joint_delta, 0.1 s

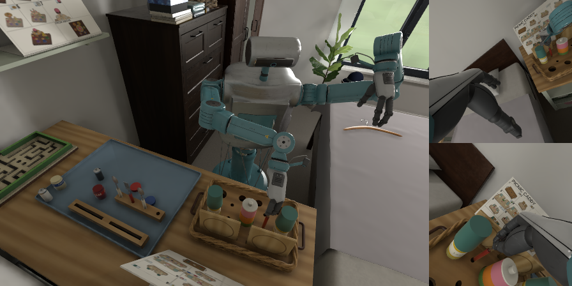R joints 116 3 -96 67 57 -82 83, 692 -14 165, 14 -4 -99, 95 -27 14, 0, tips 15 42 124, 21 53 125, 4 53 125. L joints 145 65 -72 109 98 -109 46, 431 320 394, 0 0 -100, -100 0 0, 96, tips 15 12 123, 21 -106 124, 4 -106 125. Torso joints 171. Base. Camera 1072 -215 778, -75 0 -66, -3 100 4

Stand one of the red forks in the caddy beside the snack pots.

R495510505507502510499500t501516494i499490496m500495498 B500500500
